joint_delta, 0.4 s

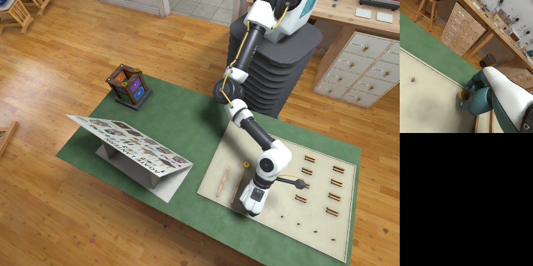R joints 10 48 80 14 -74 66, 423 -636 49, 0 0 -100, 36 -93 0, 9, tips 15 31 124, 16 65 125, 7 44 69, -10 40 61, -21 40 55. Torso joints 352. Base. Camera 389 -828 823, -37 29 -88, 67 74 -4

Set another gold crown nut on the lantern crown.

R508625617621380526491t501512497i501489497m500500496r500501496l500501497 B500500500
